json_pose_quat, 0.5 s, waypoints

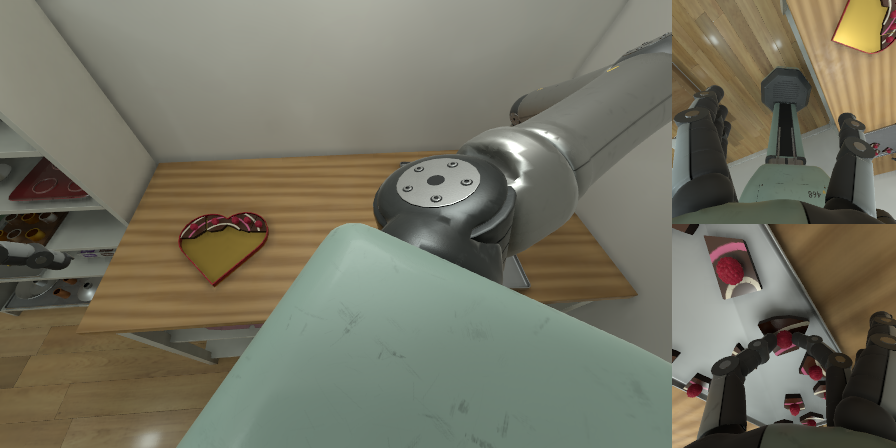R -45 -774 835, -1 2 -100, -100 1 1, 15, tips 0 -16 145, 23 95 136, 0 16 146, -23 94 137. L 408 47 1225, 0 0 -100, 0 -100 0, 126, tips 0 76 145, 23 -74 147, 0 -74 147, -23 -74 147. Base. Head -60 54. Camera 88 -67 1464, 29 -50 -81, -87 -50 0
{"right": {"position": [-0.045, -0.774, 0.835], "rotation": [0.004, -0.702, 0.712, 0.009], "gripper": 0.015, "thumb": [0.000, -0.016, 0.145], "index": [0.023, 0.095, 0.136], "middle": [0.000, 0.016, 0.146], "ring": [-0.023, 0.094, 0.137]}, "left": {"position": [0.408, 0.047, 1.225], "rotation": [0.001, -1.000, 0.000, 0.002], "gripper": 0.126, "thumb": [0.000, 0.076, 0.145], "index": [0.023, -0.074, 0.147], "middle": [0.000, -0.074, 0.147], "ring": [-0.023, -0.074, 0.147]}, "base": [0.000, 0.000, 0.000], "head": [-1.050, 0.949]}

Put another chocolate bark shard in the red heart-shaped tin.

{"right": {"position": [-0.001, -0.734, 0.879], "rotation": [0.003, -0.663, 0.749, 0.009], "gripper": 0.000, "thumb": [0.000, -0.013, 0.144], "index": [0.023, 0.089, 0.139], "middle": [0.000, 0.009, 0.144], "ring": [-0.023, 0.091, 0.139]}, "left": {"position": [0.408, 0.048, 1.226], "rotation": [0.000, -1.000, 0.000, 0.002]}, "head": [-1.047, 0.949]}
